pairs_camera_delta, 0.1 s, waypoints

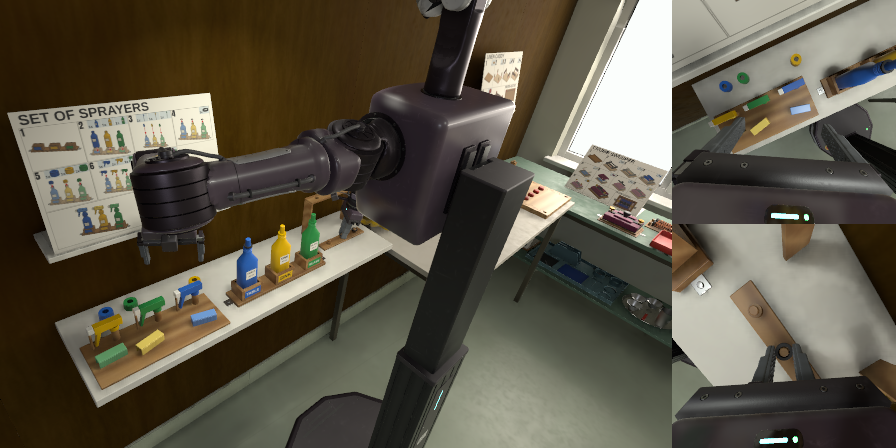R 27 35 1570, -33 82 46, -24 -55 80, 24. L -391 80 981, -19 66 72, 96 -3 28, 110. Base. Camera 1691, 13 -84 -53

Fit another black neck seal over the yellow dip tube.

R: position x=-27 y=-53 z=-52 rotation rx=-0.2 ry=-0.3 rz=-0.4 grip=-7 | L: position x=+0 y=+0 z=+0 rotation rx=-0.1 ry=-0.2 rz=-0.3 | base forward=+0 left=+0 turn_left=+0.0
